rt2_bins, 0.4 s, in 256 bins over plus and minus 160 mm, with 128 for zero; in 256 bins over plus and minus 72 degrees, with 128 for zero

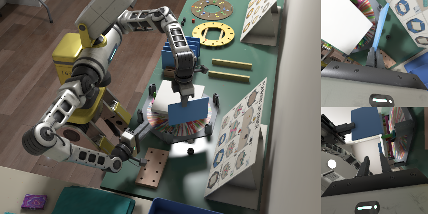R 296 -232 140, 39 92 0, 0 0 -100, 30. L 431 -143 209, -1 0 -100, 43 -90 -1, 3. Base. Camera 611 -1177 1227, -18 69 -70, 98 21 -5

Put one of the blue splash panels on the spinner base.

0 128 128 128 128 128 128 185 129 125 115 128 128 128 254 128 128 128
